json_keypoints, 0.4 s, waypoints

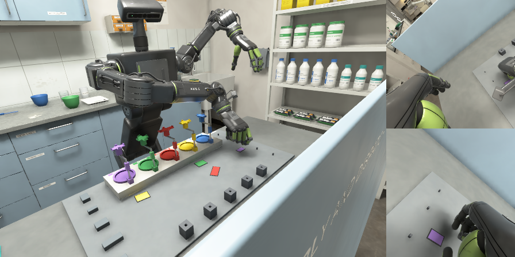R 518 87 39, 0 0 -100, 100 0 0, 19, tips 16 22 107, 17 69 107, 6 43 73, -10 40 65, -21 39 59. L 414 259 300, 0 0 -100, -100 0 0, 96, tips 15 12 123, 21 -106 124, 4 -106 125, -13 -107 122, -28 -104 102. Base. Camera 961 -511 423, -70 59 -39, 66 75 -6
{"right": {"points": [517.0, 86.6, 158.9, 498.1, 86.7, 38.8, 537.0, 86.8, 39.0], "thumb": [16.4, 22.4, 106.5], "index": [17.0, 69.4, 107.5], "middle": [6.0, 43.2, 73.3], "ring": [-9.8, 40.0, 65.2], "little": [-21.2, 39.1, 58.9]}, "left": {"points": [414.4, 258.9, 419.8, 356.2, 258.6, 299.8, 472.2, 258.7, 299.7], "thumb": [15.0, 12.0, 123.1], "index": [21.1, -105.6, 124.2], "middle": [4.0, -106.2, 125.3], "ring": [-12.6, -106.9, 121.5], "little": [-28.2, -104.4, 102.2]}, "base": [0.0, 0.0, 0.000]}

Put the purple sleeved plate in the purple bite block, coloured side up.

{"right": {"points": [517.9, 85.9, 122.8, 498.1, 86.0, 2.7, 538.4, 86.2, 2.9], "thumb": [16.4, 22.5, 106.5], "index": [16.9, 70.6, 108.1], "middle": [6.0, 43.4, 74.5], "ring": [-9.9, 40.2, 66.4], "little": [-21.2, 39.2, 60.2]}, "left": {"points": [414.3, 259.2, 419.7, 356.2, 259.0, 299.7, 472.2, 259.1, 299.7]}}
